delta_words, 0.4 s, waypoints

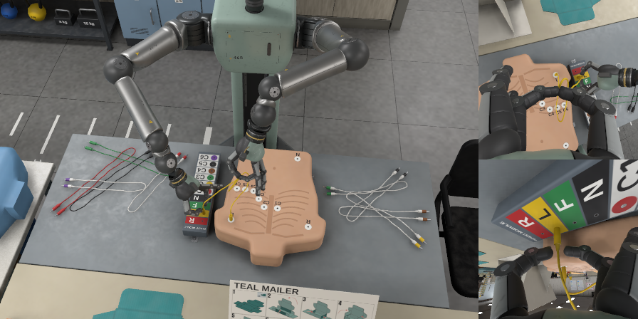R -158 1494 881, 49 81 -30, 52 0 85, 15, tips 0 -17 129, 23 103 129, 0 16 130, -23 103 129. L -23 1272 860, -32 85 -42, -87 -9 48, 0, tips 0 9 130, 23 -78 145, 0 -5 132, -23 -77 145. Base. Camera 1571, -2 81 59, 100 2 0

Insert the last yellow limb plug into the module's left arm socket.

R left 11 up 74 away 3 open 7t500496500i500500500m500503500r500500500 L left 1 down 36 near 41 tipaway 5 cw 13 tipleft 7t500494496i500501500m500511493r500500500 B500500500
